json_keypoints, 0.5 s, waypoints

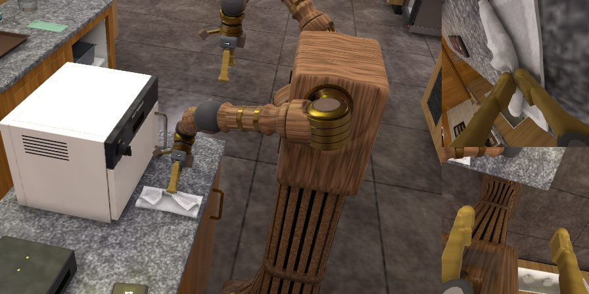R 340 -98 374, 0 0 -100, 0 -100 0, 100. L 452 112 29, 0 80 -60, 6 -60 -80, 2. Camera 158 1184 1007, 11 -80 -58, -98 -19 8
{"right": {"points": [340.6, -97.5, 493.8, 340.5, -37.9, 373.6, 340.5, -157.9, 374.0]}, "left": {"points": [452.0, 16.5, 101.4, 452.3, 105.7, 20.4, 450.9, 118.8, 37.7]}}

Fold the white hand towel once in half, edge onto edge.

{"right": {"points": [340.5, -97.7, 493.7, 340.5, -37.9, 373.6, 340.5, -157.9, 373.9]}, "left": {"points": [451.8, 15.7, 102.6, 452.6, 101.1, 16.5, 450.4, 121.8, 44.0]}}
